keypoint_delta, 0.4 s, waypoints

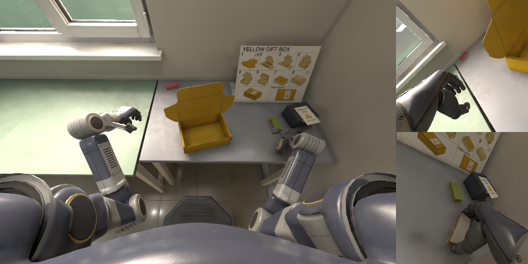R 417 622 309, 0 100 0, 56 0 83, 75, tips 15 3 125, 21 93 126, 4 92 125, -13 90 122, -28 91 109. L -280 518 367, 3 99 16, -17 17 -97, 32, tips 14 -24 124, 21 -70 125, 4 -71 125, -13 -71 122, -28 -73 109. Base. Head 0 58. Camera 644, 0 85 53, 100 0 0

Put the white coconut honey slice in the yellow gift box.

R498449500508500513490499489t500511500i500497500m500494500r500498500l500499500 L500499500498502496500500504t499500500i500500500m500500500r500501500l499501500 B500500500
